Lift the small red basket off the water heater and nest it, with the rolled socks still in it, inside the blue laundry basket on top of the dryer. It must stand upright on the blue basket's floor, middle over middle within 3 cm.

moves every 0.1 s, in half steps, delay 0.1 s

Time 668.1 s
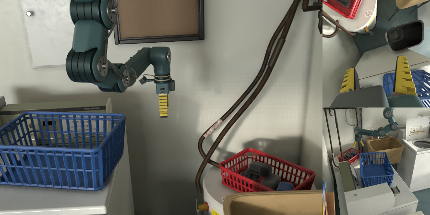C521 R496632582500600500495500400092e457575518

hold
B505500496
B516500487
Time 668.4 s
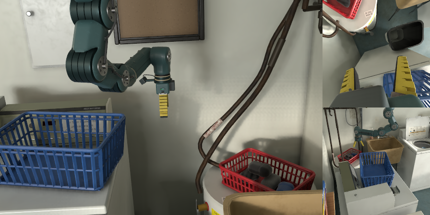C521 R496632581500600500495500400092e457575518

B531501474
B545502463
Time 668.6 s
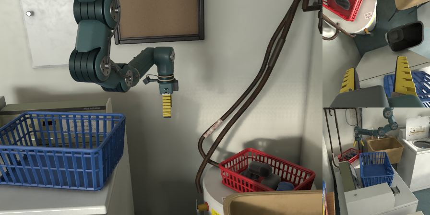C521 R502632580500600500492500400092e460575517

B555503456
B559505453
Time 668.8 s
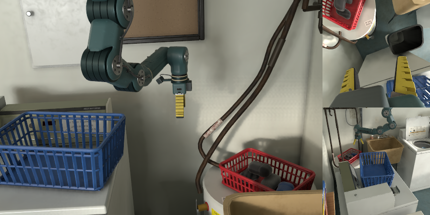C521 R517632577500600500486500401092e470575517

B556507454
B549508459
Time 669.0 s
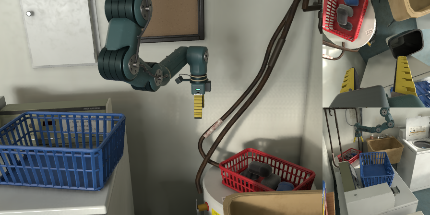C521 R535632573500600500479500402092e483575516

B536507468
B515503480
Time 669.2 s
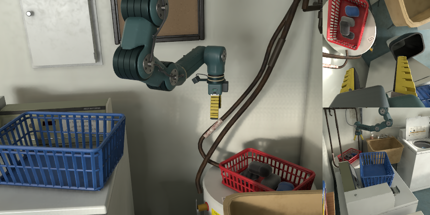C521 R550632569500600500474500404092e495575515

hold
hold
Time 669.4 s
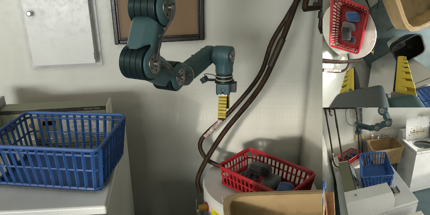C521 R553632567500600500471500404092e501575515

hold
hold
